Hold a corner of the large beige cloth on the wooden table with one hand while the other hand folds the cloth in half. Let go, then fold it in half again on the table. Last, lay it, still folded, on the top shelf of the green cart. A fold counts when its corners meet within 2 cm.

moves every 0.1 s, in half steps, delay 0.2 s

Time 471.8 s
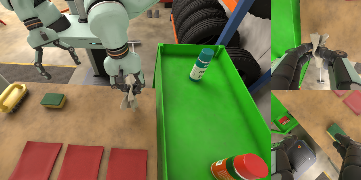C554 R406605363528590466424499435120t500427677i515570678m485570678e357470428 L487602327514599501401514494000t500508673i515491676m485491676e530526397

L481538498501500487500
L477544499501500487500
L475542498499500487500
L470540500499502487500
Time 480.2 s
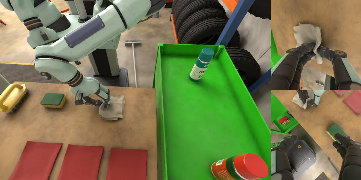C554 R406605363528590466424499435120t500427677i515570678m485570678e357470428 L454630329534594503406534491000t500512678i515491679m485491679e503537370

Lt500490496i500508496m500509496
Lt500486494i500510495m500511495
Lm500511495
L502494501501500503500
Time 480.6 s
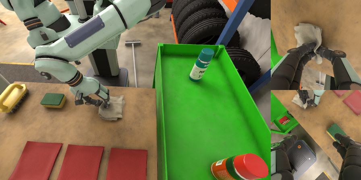C554 R406605363528590466424499435120t500427677i515570678m485570678e357470428 L454630329534594503406534491000t500511678i515492679m485493679e503537370

L506484501500500504500
L513474501499500508500e529492519
L516466503500500511500e539490525
L519462502499500513500e540486528
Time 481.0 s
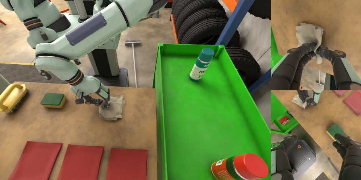C554 R406605363528590466424499435120t500427677i515570678m485570678e357470428 L455628329532595503406532491000t500511678i515493679m485493679e504536371

L519460502499500513500e540480533
L523458503499500513500e538482534
L527456503500500511500e537480535
L535454504501500509500e538478538
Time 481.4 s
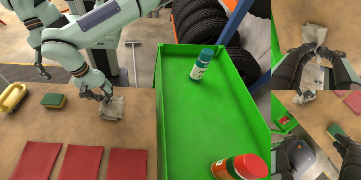C554 R406606363528590466424499435120t500427677i515570678m485570678e358470428 L458620330523597502403523491000t500511678i515493679m485493679e512533377

L540454504501500509500e537478540
L544454504499500508500e537478542
L543456506499500508500e535482541
L541456505499500506500e530478541
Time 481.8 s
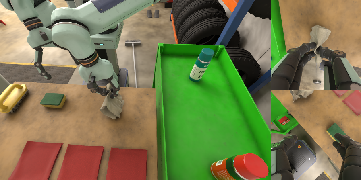C554 R406605363528590466424499435120t500427677i515570678m485570678e357470428 L465612330517599502402517491000t500511678i515493679m485493679e520529385

L535462504501500507500e523482534
L525470502e516488524
L516484503
hold
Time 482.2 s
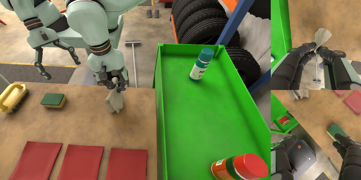C554 R406605363528590466424499435120t500427677i515570678m485570678e357470428 L473602331511599501401511491000t500511678i515493679m485493679e527524394

L500498500
hold
hold
hold
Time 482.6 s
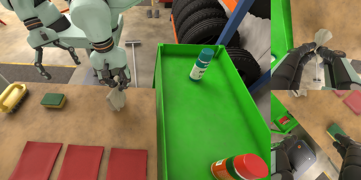C554 R406605363528590466424499435120t500427677i515570678m485570678e357470428 L475600332511599501401511491000t500511678i515493679m485493679e528524395

L500506500499500502500
L500514500
L500524500500500504500
L500532500500500504500
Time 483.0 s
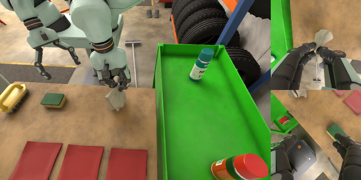C554 R406605363528590466424499435120t500427677i515570678m485570678e357470428 L475601332510599501401510491000t500511678i515493679m485493679e528524395

L498536499500498504500e513536495
L496536500e509532493
L494534499
L491530501499502497500
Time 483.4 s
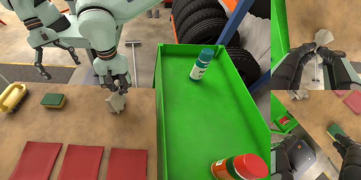C554 R406605363528590466424499435120t500427677i515570678m485570678e357470428 L475607332508600501401508490000t500511678i515493679m485493679e530529395

L487526499498502495500
L484526497499500493500
L481526498500500489500
L477524499502500486500e468502467
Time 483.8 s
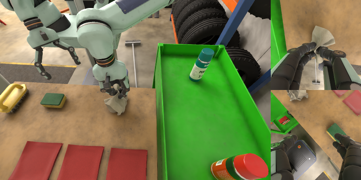C554 R406605363528590466424499435120t500427677i515570678m485570678e358470428 L473614331509600501401509491000t500511678i515493679m485493679e530533392

L472524499501500483500e458502460
L472524499501500483500e453500458
L470524498502500481500e448498458
L471522496502500481500
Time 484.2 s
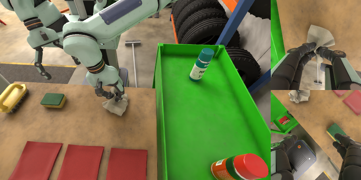C554 R406605363528590466424499435120t500427677i515570678m485570678e358470428 L468620331520598502402520491000t500511678i515493679m485493679e523533385

L471522496502500481500
L472520499502500481500
L472520499501500483500
L477518499500500485500
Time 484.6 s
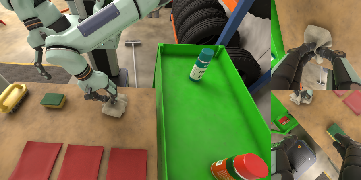C554 R406605363528590466424499435120t500427677i515570678m485570678e357470428 L462625330533594504406534491000t500511678i515493679m485493679e511533376

L483512499500500489500
L489506500501500492500
L496504500
hold
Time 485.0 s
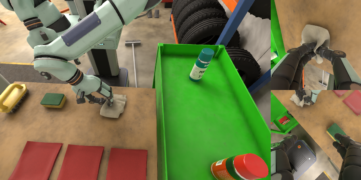C554 R406605363528590466424499435120t500427677i515570678m485570678e358470428 L458628330543590504410543491000t500511678i515493679m485493679e501533370

L500500500
hold
L500498500
L504492500498500504500e515502506
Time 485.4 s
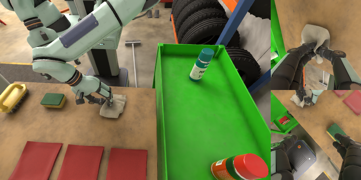C554 R406605363528590466424499435120t500427677i515570678m485570678e357470428 L458628330544590505411544491000t500511678i515493679m485493679e499533369

L508482501499500508500e530498515
L517468501498500514500
L523456501498500521500
L528448501498500525500
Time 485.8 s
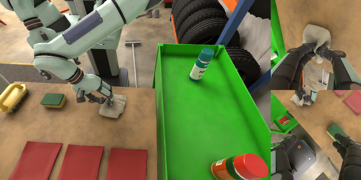C554 R406605363528590466424499435120t500427677i515570678m485570678e357470428 L459626330540592504409540491000t500511678i515493679m485493679e502533370

R502500501 L530448502500500526500e570486554
R512502498499498497500 L532448503499500523500e563492551
R525504498496496494500 L532448503499500522500
R545508496489492489500 L532448501498500519500
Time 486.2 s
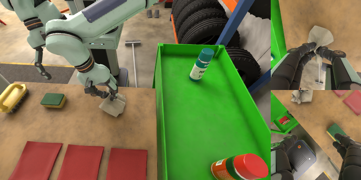C554 R406606363528590466424500435120t500427677i515570678m485570678e358470428 L464615330523597502403523491000t500511678i515493679m485493679e515529381

R565510495485488485500 L534450502500500515500
R579510494482486481500 L534458502501500513500e537494542
R583512494480484481500 L534468502499500513500
R584514492482484481500 L534486502500500511500
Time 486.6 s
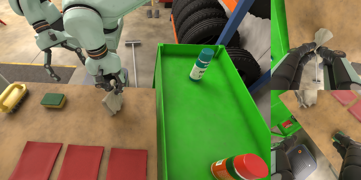C554 R417607362538584461428500430120t500428677i515570678m485570678e355473420 L471604331510599501401511491000t500511678i515493679m485493679e526526391

R582514492483486480500 L534502502501500509500
R576516489486488481500 L534516502501498507500
R570518484487490484500 L536522502499498506500e528528521
R566520483489490485500e525548446 L535520504e527528518
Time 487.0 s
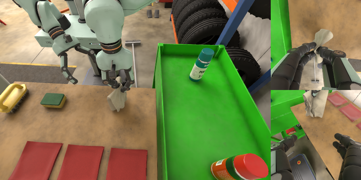C554 R433610360550575456435499424120t500428677i515570678m485570678e355481406 L477602331503600500400503491000t500511678i515493679m485493679e532527399

R562522483490492487500e526550450 L533518503499500502500
R560524482492492488500e523552451 L532514503
R559524480492492488500 L532514503
R558522481492492488500 L532512503
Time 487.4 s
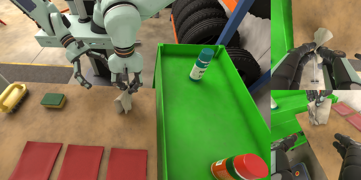C554 R449614357561565455441500419120t500427677i515570678m485570678e361491396 L485606332500600500400500490000t500511678i515493679m485493679e538532403

R555520484491492490500 L528510501
R542516488495494491500 L521508502
R527512492496496494500 L513506501
R513504495 L506502502
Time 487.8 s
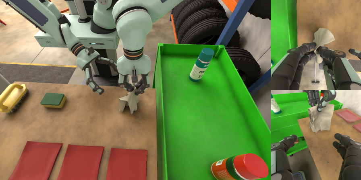C554 R461618353568558455445500416120t500427677i515570678m485570678e366502387 L492609332500600500400500490000t500511678i515493679m485493679e541534406

hold
hold
hold
hold
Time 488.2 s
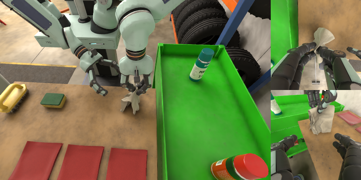C554 R464619352570556455446500416120t500427677i515570678m485570678e367506385 L493609333500600500400500490000t500511678i515493679m485493679e541535407

hold
hold
hold
hold
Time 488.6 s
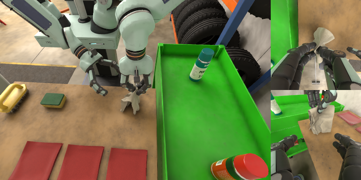C554 R464619352570556455446500416120t500427677i515570678m485570678e367506385 L493609333500600500400500490000t500511678i515493679m485493679e541535407

R502500501 L504500500500496500500
R504502500 L509500499500488500500
R510504498 L515502500500478500500e503496508
R515504496 L519502502500472500500e504494511
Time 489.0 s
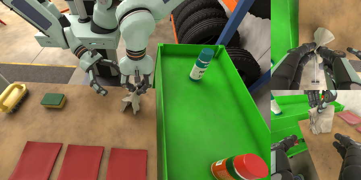C554 R464619352570556455446500416120t500427677i515570678m485570678e367506385 L493609333500600500401500488000t500511678i515493679m485493679e541535407

R517504496 L522502501500468500500e503490512
R517504496 L520502500500468500500
R517506496 L515506500500474500500
R519506497 L509512499500482500500
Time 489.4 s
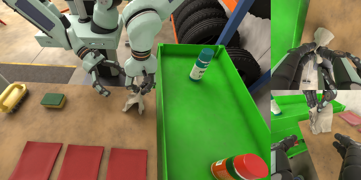C554 R467620351570556455446500416120t500427677i515570678m485570678e369507384 L498610333500600500405500468000t500511678i515493679m485493679e542533409

R519504497 L498516499
R515502496 L489518500500500500500
R510502498 L485520500500504500500
R507502499 L486520498500504500500
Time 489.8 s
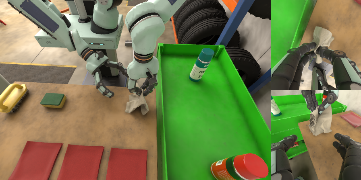C554 R471621351570556455446500416120t500427677i515570678m485570678e373509384 L499612333500600500410500457000t500511678i515493679m485493679e542532410

L487514499500504500500
L492508499
hold
R500500500
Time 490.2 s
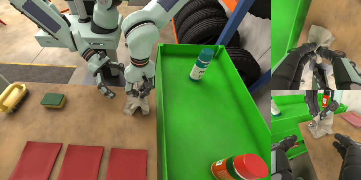C554 R473622350570556455446500416120t500427677i515570678m485570678e374509384 L496616333500600500408500460000t500511678i515493679m485493679e541535408

hold
hold
R505502498 L499500502498502504500e507512505
R512502497 L500500500497502507500e514520513
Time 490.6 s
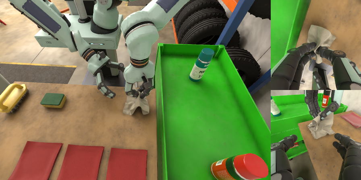C554 R473622350570556455446500416120t500427677i515570678m485570678e374510384 L496616332500600500408500460000t500511678i515493679m485493679e541535407

R524504495 L504500502494502513500
R534506493 L504500502492504518500
R538508492 L504500502491506520500
R541508491 L504500500491506520500
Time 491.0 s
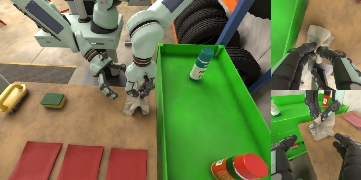C554 R475622349570556455446500416120t500427677i515570678m485570678e376510384 L496616332495600498408495461000t500511678i515493679m485493679e544538410

R539508491 L503500499495504517500
R534508491 L502500501497502512500
R529506493
R527504494
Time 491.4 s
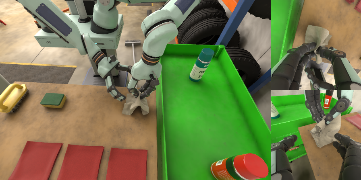C554 R485625347570556455446500416120t500427677i515570678m485570678e383514385 L496616332480598493409479466000t500511678i515493679m485493679e549545417

R523504497
R519506497
R512512498e516510503
R507514499e513512501
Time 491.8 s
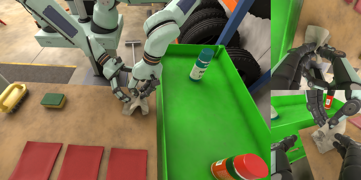C554 R490626346570556455446500416120t500427677i515570678m485570678e387516386 L496617333479597493409478466000t500511678i515493679m485493679e549546418

R503516499e508514497
R503514499
R501510498
R502508501
